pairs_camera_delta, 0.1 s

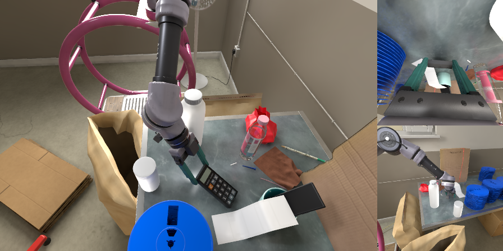R 36 148 591, 42 76 50, 52 -65 55, 62. Camera 623, 1 -64 -77

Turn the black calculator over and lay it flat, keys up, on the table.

position x=-10 y=+13 z=+25 rotation rx=+1.0 ry=-1.5 rz=+1.2 grip=-1
